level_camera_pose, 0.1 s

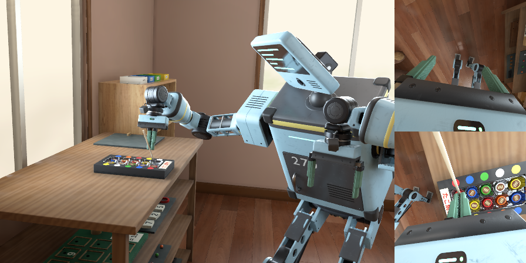R -167 344 1435, -5 95 -30, -99 0 16, 4. L 375 321 963, 0 100 -1, -76 1 65, 110. Base. Camera 453, 1 19 98, 100 -4 0
R458586609495595470401500516004 L594580491500600499424501565110 B500500500

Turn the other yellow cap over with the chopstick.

R461586608496596473401500516000
